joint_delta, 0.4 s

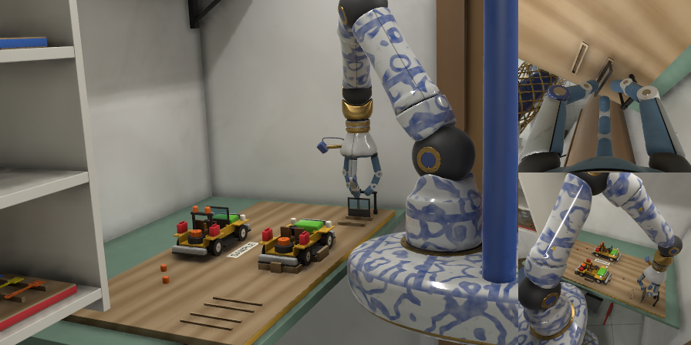R joints 17 29 -41 111 25 49 20, 337 -323 90, 0 0 -100, 0 -100 0, 22, tips 0 -19 146, 16 9 147, -17 9 147. Torso joints 485. Base. Camera -203 1212 471, 46 -86 -20, -89 -46 -6

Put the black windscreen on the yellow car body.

R512519518513521468485499t500500500i500500500m500500500 B500500500
